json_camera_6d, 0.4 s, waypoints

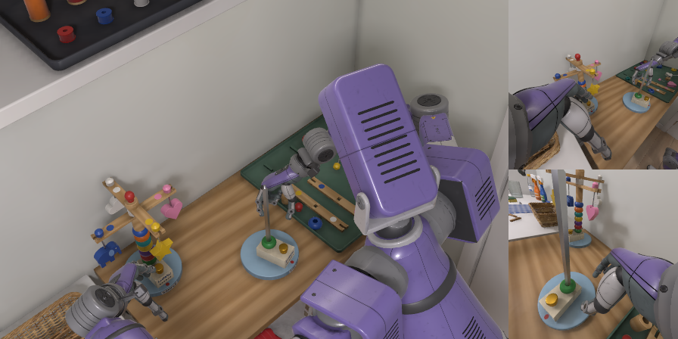R 54 115 1595, -2 92 40, -97 -10 20, 36, tips 15 12 124, 15 81 125, 6 44 74, -10 40 66. L -204 255 1262, 52 45 73, 35 66 -66, 96, tips 15 12 123, 21 -106 124, 4 -106 125, -13 -107 122. Base. Camera 1344, -6 -69 -72
{"right": {"position": [0.054, 0.115, 1.595], "rotation": [-0.224, 0.383, -0.896, -0.975, -0.103, 0.199], "gripper": 0.036, "thumb": [0.015, 0.012, 0.124], "index": [0.015, 0.081, 0.125], "middle": [0.006, 0.044, 0.074], "ring": [-0.010, 0.040, 0.066]}, "left": {"position": [-0.204, 0.255, 1.262], "rotation": [0.780, -0.597, -0.188, 0.350, 0.665, -0.660], "gripper": 0.096, "thumb": [0.015, 0.012, 0.123], "index": [0.021, -0.106, 0.124], "middle": [0.004, -0.106, 0.125], "ring": [-0.013, -0.107, 0.122]}, "base": [0.000, 0.000, 0.000]}

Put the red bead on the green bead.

{"right": {"position": [0.114, 0.000, 1.659], "rotation": [-0.591, 0.236, -0.771, -0.781, -0.407, 0.474], "gripper": 0.035, "thumb": [0.015, 0.012, 0.124], "index": [0.014, 0.082, 0.125], "middle": [0.006, 0.043, 0.074], "ring": [-0.010, 0.040, 0.066]}, "left": {"position": [-0.204, 0.255, 1.262], "rotation": [0.780, -0.597, -0.187, 0.350, 0.664, -0.660], "gripper": 0.096, "thumb": [0.015, 0.012, 0.123], "index": [0.021, -0.106, 0.124], "middle": [0.004, -0.106, 0.125], "ring": [-0.013, -0.107, 0.122]}, "base": [0.000, 0.000, 0.000]}
